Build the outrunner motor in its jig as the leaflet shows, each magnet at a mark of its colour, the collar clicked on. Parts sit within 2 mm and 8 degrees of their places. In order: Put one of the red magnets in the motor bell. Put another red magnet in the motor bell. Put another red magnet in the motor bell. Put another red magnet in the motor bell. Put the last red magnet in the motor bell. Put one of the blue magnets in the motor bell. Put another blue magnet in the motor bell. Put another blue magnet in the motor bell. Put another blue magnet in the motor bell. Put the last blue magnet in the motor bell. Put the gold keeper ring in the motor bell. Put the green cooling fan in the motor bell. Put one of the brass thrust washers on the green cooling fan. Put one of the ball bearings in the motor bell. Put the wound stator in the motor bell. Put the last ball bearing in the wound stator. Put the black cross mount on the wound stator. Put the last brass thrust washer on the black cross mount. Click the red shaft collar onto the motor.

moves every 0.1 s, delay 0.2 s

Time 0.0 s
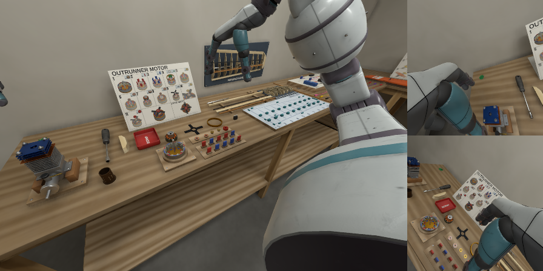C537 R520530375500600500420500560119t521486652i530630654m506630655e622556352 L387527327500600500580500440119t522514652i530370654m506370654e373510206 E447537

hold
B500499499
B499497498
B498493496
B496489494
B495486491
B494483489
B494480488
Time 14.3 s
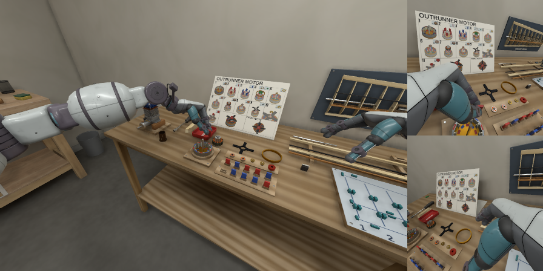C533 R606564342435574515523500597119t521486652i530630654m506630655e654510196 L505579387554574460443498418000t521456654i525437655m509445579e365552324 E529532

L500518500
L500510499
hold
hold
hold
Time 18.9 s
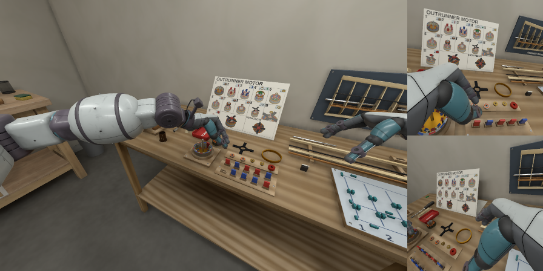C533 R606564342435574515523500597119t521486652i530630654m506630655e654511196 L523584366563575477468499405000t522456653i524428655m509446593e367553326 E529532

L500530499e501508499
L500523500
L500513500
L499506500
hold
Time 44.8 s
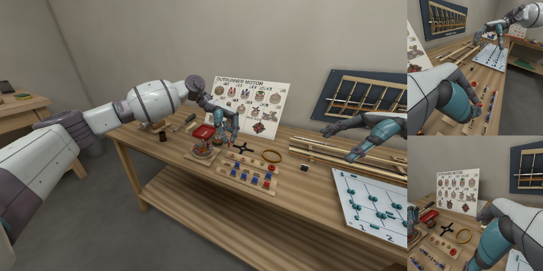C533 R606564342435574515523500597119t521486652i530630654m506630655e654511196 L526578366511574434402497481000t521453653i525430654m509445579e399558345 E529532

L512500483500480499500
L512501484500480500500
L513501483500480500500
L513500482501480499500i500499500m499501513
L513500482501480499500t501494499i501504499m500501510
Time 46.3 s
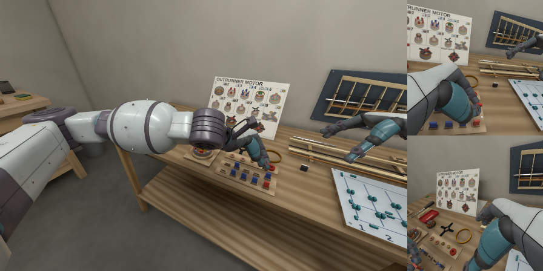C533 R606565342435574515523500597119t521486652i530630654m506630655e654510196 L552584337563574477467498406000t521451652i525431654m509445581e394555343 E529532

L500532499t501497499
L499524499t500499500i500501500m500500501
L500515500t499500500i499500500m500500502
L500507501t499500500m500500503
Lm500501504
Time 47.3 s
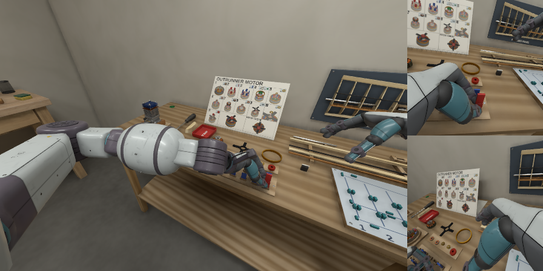C533 R606564342435574515523500597119t521486652i530630654m506630655e654510196 L553601336563575477468498405000t521454653i524429654m509446586e397565342 E529532

Lt501489496
L500495500m500500496
L500485500i501509497m500500496
L500474500500497500500e503487504
L499463500500493500500m500500497e508483506
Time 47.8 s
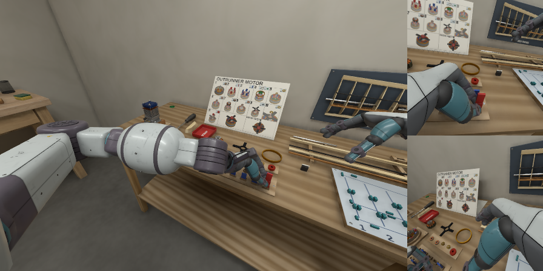C533 R606564342435574515523500597119t521486652i530630654m506630655e654510196 L554600336563575477468498405000t522451652i525431654m509446584e397565342 E529532

L494458504500490500500m500499497e505481505
L485458512500487500500e498479502
L474467521500485501500e488482497
L465482529500483501500e479488492
L461494532500482500500e474493488
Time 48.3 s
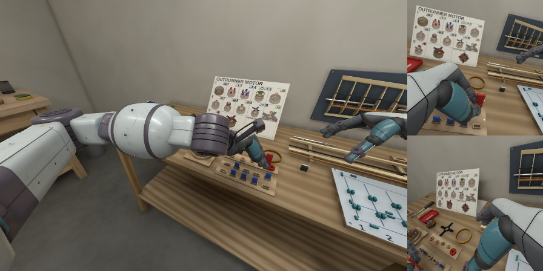C533 R606565342435574515523500597119t521486652i530630654m506630655e654511196 L549580340566574488485498401000t521451652i525431654m509445579e398556344 E529532

L460499533501481500500e475496488
L461499533501481501500e478497489
L461500533500481501500e481497489
L461500533500481500500e483496489
L460502533500481501500e485497490
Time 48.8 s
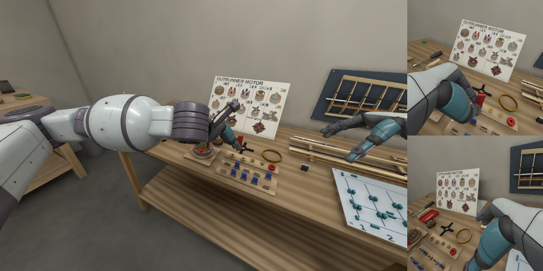C533 R606564342435574515523500597119t521486652i530630654m506630655e654511196 L528576358566574511518498402000t521451652i525431654m509445579e385552339 E529532

L460501534500481501500e484498490
L460500535501482501500e485497490
L461503535501484501500e486498490
L462505534500486501500e485498489
L468511528500490500500
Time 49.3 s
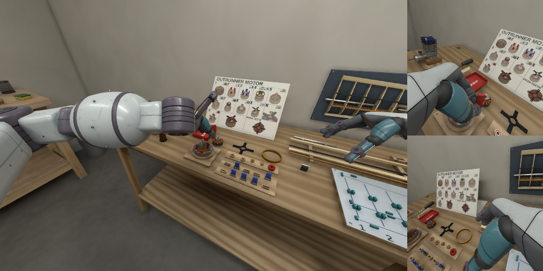C533 R606564342435574515523500597119t521486652i530630654m506630655e654510196 L506577377559574532550498413000t521451652i525431654m509445579e376550332 E529532

L479522518500494500500
L489527509
L496524503
L499515500
L500507500
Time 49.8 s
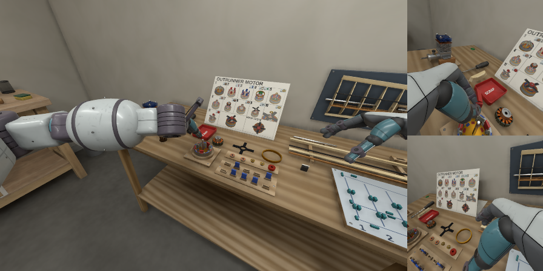C533 R606564342435574515523500597119t521486652i530630654m506630655e654510196 L494586388554575539560498420000t521451652i525431654m509445579e369551327 E529532

hold
hold
hold
L501502498501499500500
L500505497502499499500
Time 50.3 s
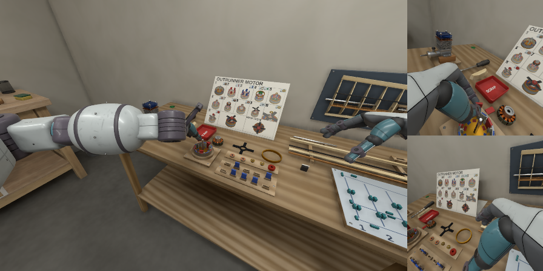C533 R606564342435574515523500597119t521486652i530630654m506630655e654510196 L494589388554575539561498420000t521451652i525431654m509445579e369553327 E529532

L500507498502499499500
L500507499
L500506500
L500505500t503490497
L499503501
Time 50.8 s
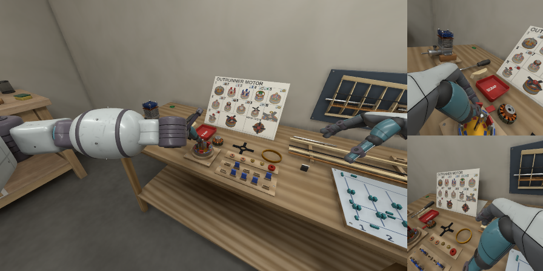C533 R606564342435574515523500597119t521486652i530630654m506630655e654510196 L494592387554573542562499421000t521451652i525431654m509445579e369554327 E529532

L499502501
L499503501
L500505501
L500505500e499498500
L500505499
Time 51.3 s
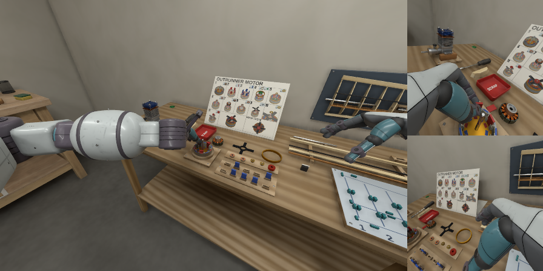C533 R606564342435574515523500597119t521486652i530630654m506630655e654510196 L494594388554573542562499421000t522451652i525431654m509445579e369555326 E529532

L500505499
L501506499
L501504500
hold
hold
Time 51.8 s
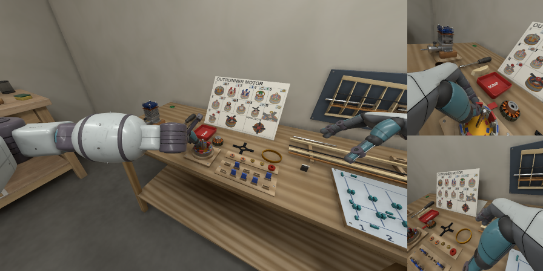C533 R606564342435574515523500597119t521486652i530630654m506630655e654511196 L494596387554573542562499421000t522451652i525431654m509445579e369555327 E529532

Lt501493498i501507498
Lt500498499i500502499
L499499500t500501500i500499500
L498494500t501500500i500500499
L496487500i500501500
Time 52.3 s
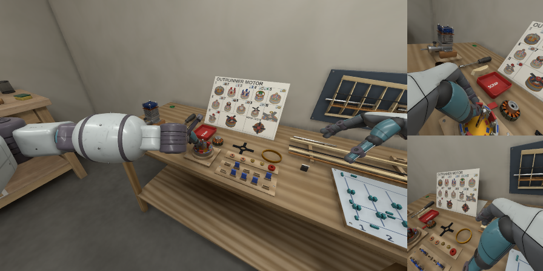C533 R606564342435574515523500597119t521486652i530630654m506630655e654510196 L494596387554573542562499421000t521452652i525431654m509445579e369555327 E529532

L495475500t500499500i500501500
L497465499500501500500
L506463494500504500500t500498500e500487501
L516469489500507500500t500498499i500502499
L523481486500512500500t500497499
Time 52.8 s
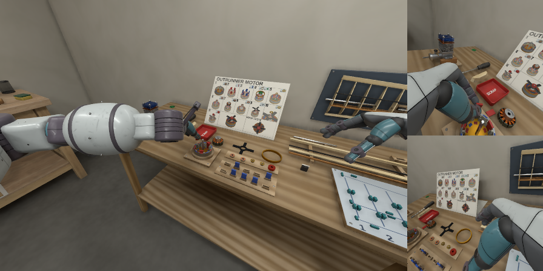C533 R606564342435574515523500597119t521486652i530630654m506630655e654511196 L493584387555573541561499420000t521453653i524429654m509445579e367552325 E529532

L524494485499516500500
L523499486499518500500i500502500
L521500487500519500500t501497499
L520500488500519500500
L519501489500518499500i501503499
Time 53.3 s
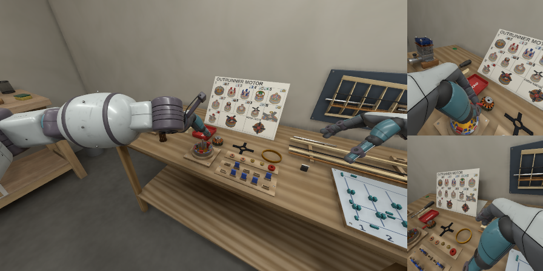C533 R606565342435574515523500597119t521486652i530630654m506630655e654511196 L505578378563574525538499408000t521452652i524429654m509445579e368550326 E529532

L519501489499518499500e496496497
L519501489499518500500i501504499
L520500488500518500500
L521500488500519500500
L522500488499519500500t501497499
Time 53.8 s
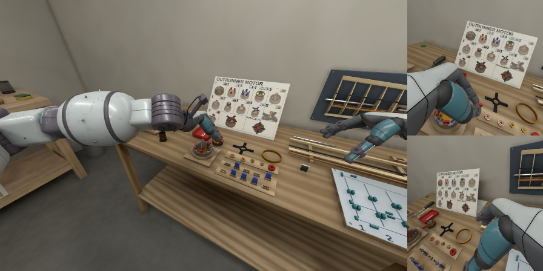C533 R606565342435574515523500597119t521486652i530630654m506630655e654511196 L516578371567575503505499400000t522452652i525430654m509445579e367549326 E529532

L524502487499518499500i500503498
L526510485500516499500t501496499e513503510
L525519485500514500500i500503498e515505511
L518529489e512510508
L509538494499503499500t500499500i500499500m500501514e507513503
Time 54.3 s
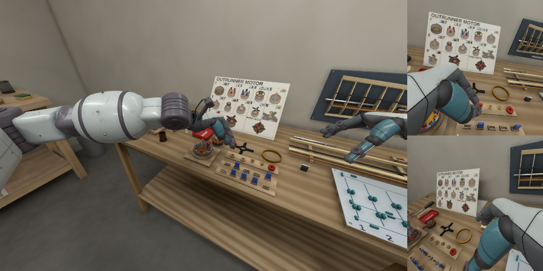C533 R606565342435574515523500597119t521486652i530630654m506630655e654510196 L529581363564575481473499404000t522452652i525430653m509445579e372550330 E529532

L503537497t500496499i500503500m500501511
L500532499t500491497i501508498m500500505
L499524500t501491497i502510497m500500496
L500516500t501493498i501507498m500500496
L500512499t499496499i501505498m500500496
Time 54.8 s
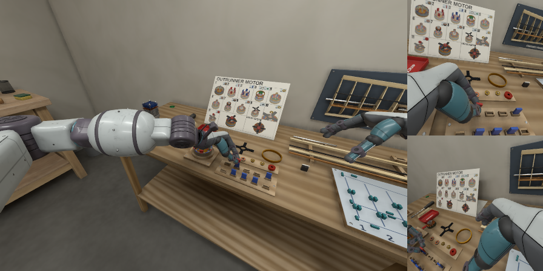C533 R606564342435574515523500597119t521486652i530630654m506630655e654510196 L533598360563574477468498405000t522450652i524430654m509446588e375556331 E529532

Lt498497499i500504499m500500496
hold
Lm500500496
Lt496499500i501505499m500499498
Lm500499500
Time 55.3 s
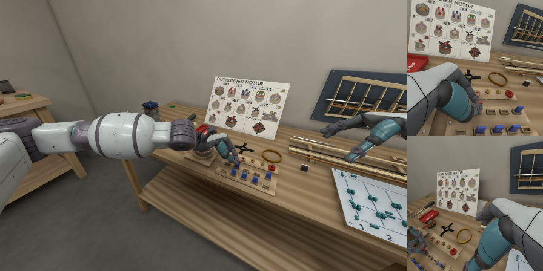C533 R606564342435574516523500597119t521486652i530630654m506630655e654511196 L532599360564574477468499405000t527450652i524427655m509446582e375557331 E529532

Lm500500502
L502508500m500500503
L502507500m500500503
L502506500m500500503
L502504500t496496499i500506498
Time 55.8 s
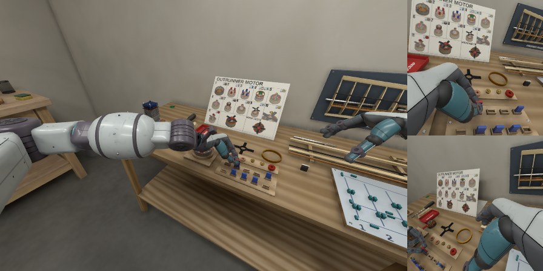C533 R606564342435574516523500597119t521486652i530630654m506630655e654511196 L532599360564574477468499405000t527450652i524426655m509445582e375557331 E529532

L501500500t499493498i500507498
L500498500t501492498i501507498m500500499
L500497500t501490497i501508497m500500498
L500497500t502489497i502510497m500500497
L500497500i502511497
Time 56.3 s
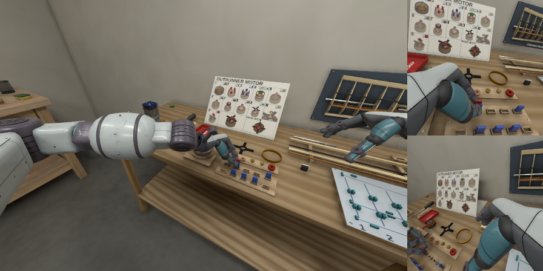C533 R606564342435574515523500597119t521486652i530630654m506630655e654510196 L533600360563574477468498405000t523452653i524427655m509445584e375557331 E529532

L500496500t502488496i502511497m500499497
L500495500t502488496i501512496
L500494500m500499498
L500492500i502512496m500500498
L500490500t503488496
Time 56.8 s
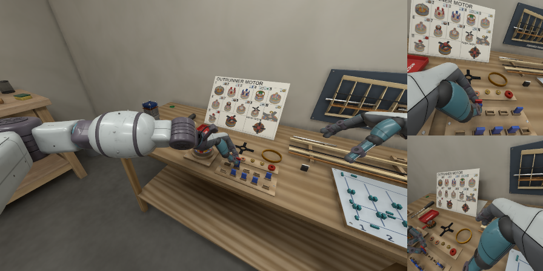C533 R606564342435574515523500597119t521486652i530630654m506630655e654510196 L533598360563574477468498405000t523452653i524427655m509444580e375557331 E529532

L500488500
L500487500
L500488500
L500489500t502487495
L500491501e501493501
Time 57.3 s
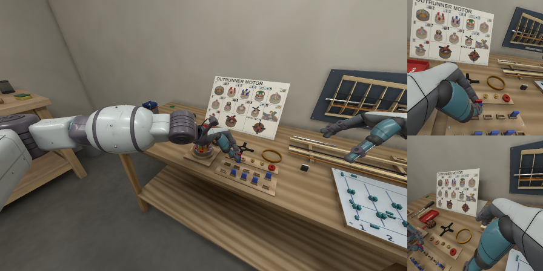C533 R606564342435574515523500597119t521486652i530630654m506630655e654510196 L533592360563574477468498405000t524452653i524427655m509444579e375555331 E529532

L500495501
L500498500
hold
Lt503487496
hold
hold
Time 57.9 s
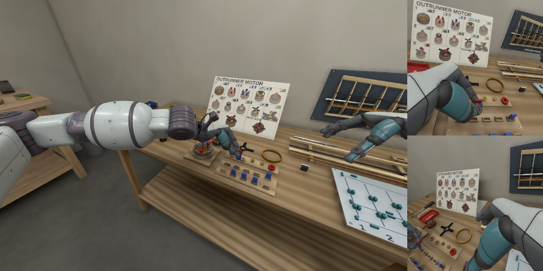C533 R606564342435574515523500597119t521486652i530630654m506630655e654510196 L533589360563574477468498405000t524451653i524427655m509444579e375553332 E529532

Li501511497
hold
hold
Li502512496
hold
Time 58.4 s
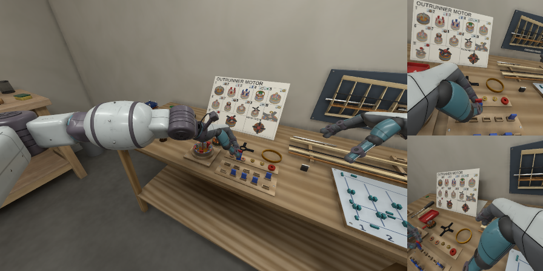C533 R606564342435574515523500597119t521486652i530630654m506630655e654510196 L533589360563574477468498405000t525451653i524426655m509444579e375553332 E529532

L500506500504503498500
L499513500508507495500
L497518499510510494500
L496518499510510493500
L497513499507507495500
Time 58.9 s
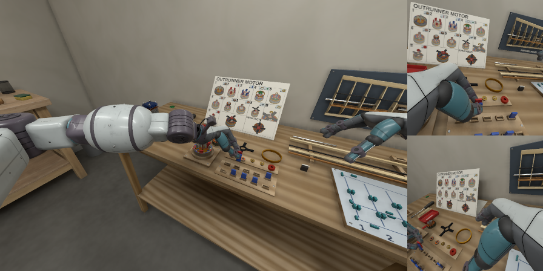C533 R606564342435574515523500597119t521486652i530630654m506630655e654510196 L533591360564574478463505407000t526451653i524426655m509444579e373554330 E529532

hold
hold
hold
hold
L500502500
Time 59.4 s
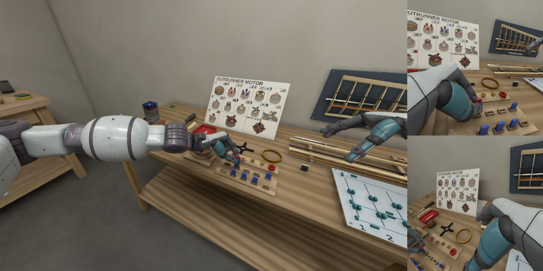C533 R606564342435574515523500597119t521486652i530630654m506630655e654510196 L532596360567572479455517412000t526451653i524426655m509444579e370557327 E529532

L501503499501500500500
L501504499
L501504500
L500504500
L500504500
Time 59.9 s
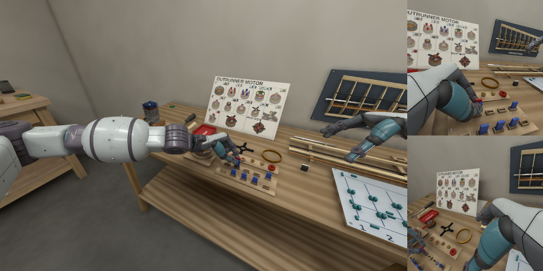C533 R606564342435574515523500597119t521486652i530630654m506630655e654510196 L532598359567572480455517412000t526451653i524426655m509444579e370558327 E529532

L500504499501500499500
L500504499
L499504499
L500502500501500500500
L500501500
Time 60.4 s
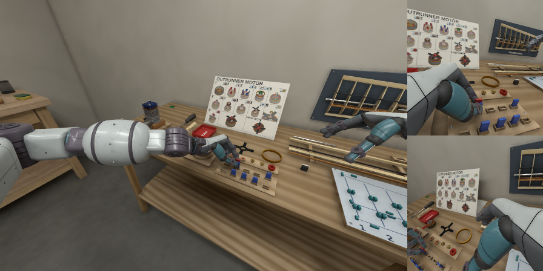C533 R606564342435574515523500597119t521486652i530630654m506630655e654510196 L532600359567571480455518413000t526451653i524426655m509444579e370559327 E529532

hold
hold
Li502511497
hold
hold
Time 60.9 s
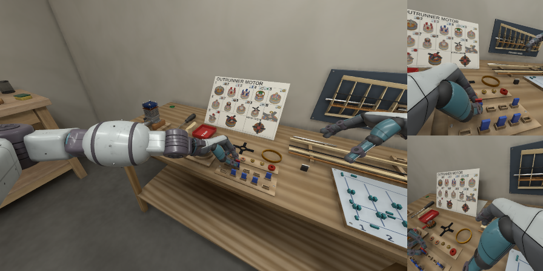C533 R606564342435574515523500597119t521486652i530630654m506630655e654510196 L532601359567572481455519413000t526451653i524426655m509444579e370560327 E529532

Li501512496
Lt501491497i501509497
Lt500498499i500503499
Lt500501500i500499500
hold
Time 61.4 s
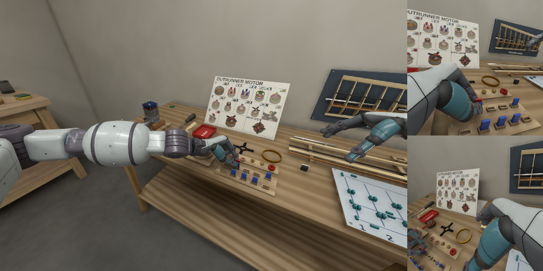C533 R606564342435574515523500597119t521486652i530630654m506630655e654510196 L532601359567572481455519413000t526451653i524425655m509444579e370560327 E529532

Lt500501500i500499500
Lt500501500i500499500
Lt500503500i500497500
Lt499509500i500495500m500500502
Lt498508500i500497499m500501509
Lt497506500i500500499m500501511
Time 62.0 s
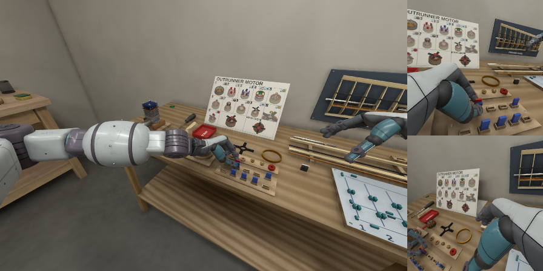C533 R606564342435574515523500597119t521486652i530630654m506630655e654510196 L532601359567572481455519413000t525454653i524422655m509444579e370560327 E529532

Lt497503500i500502500m499501509
Lm499501504
Lm500500503
Lm500500503
hold
L500498500t499503501i499498500
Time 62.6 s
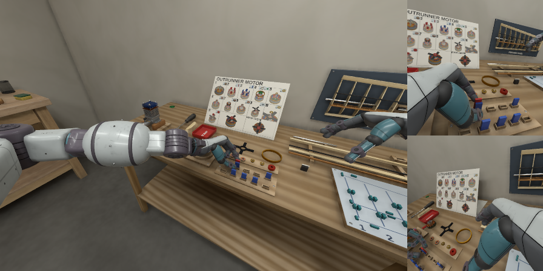C533 R606564342435574515523500597119t521486652i530630654m506630655e654510196 L532601359567572481455519413008t522462653i524421655m509446591e370560327 E529532

L500491500
L500484500t500502500
L501483500501501500500
L501487500502504501500
L502492502505509502500e502486504
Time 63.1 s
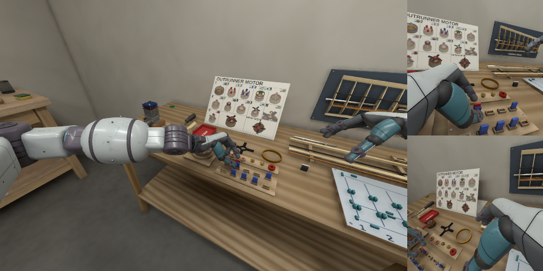C533 R606564342435574515523500597119t521486652i530630654m506630655e654510196 L532596359567571481455519413011t521464653i523420655m508446593e370558327 E529532

L502496502507514504500
L502497502508516505500
L502497501508516504500
L503498501509516504500
L503498501509516505500
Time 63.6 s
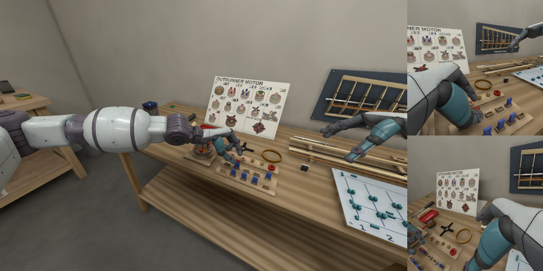C533 R606564342435574515523500597119t521486652i530630654m506630655e654510196 L533593359558578476436525427011t522464653i523420655m508446593e372551329 E529532

L503498501508516505500
L502498501508516505500
L503499500509516504500
L503499500509516504500
L503498500508516505500
